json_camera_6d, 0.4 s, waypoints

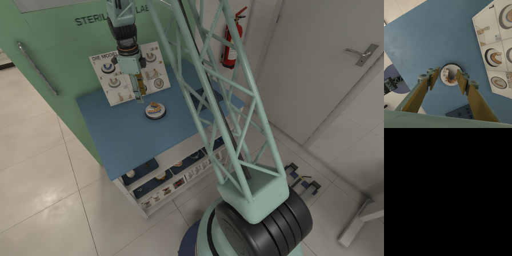R -275 -179 934, 0 64 77, -1 -77 64, 60. Base. Camera 761, 0 -64 -77
{"arm": {"position": [-0.275, -0.179, 0.934], "rotation": [-1.000, 0.007, -0.009, -0.010, -0.765, 0.644], "gripper": 0.060}, "base": [0.000, 0.000, 0.000]}

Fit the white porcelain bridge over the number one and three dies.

{"done": true}
